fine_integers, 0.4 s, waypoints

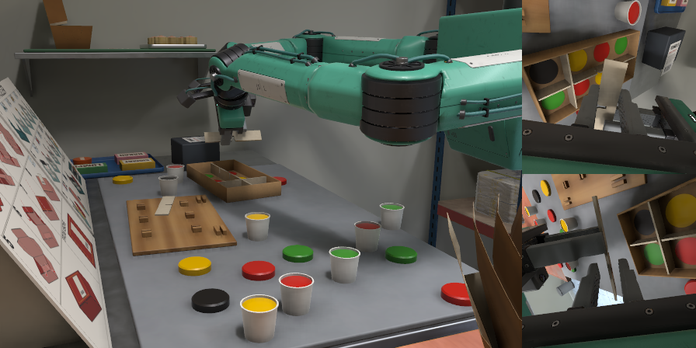R 608 -150 152, -2 70 -71, 0 -71 -70, 24. L 646 -133 149, 2 -71 -71, 4 -71 71, 25. Base. Camera 770 993 332, -17 -96 -23, -98 18 0
60847,-14962,15159,-23606,-165,258,2435,64650,-13309,14928,23575,536,-13,2519,0,0,0

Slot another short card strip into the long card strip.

60847,-14962,14959,-23642,-53,93,35,64653,-13358,14945,23575,531,-4,1940,41,10,5
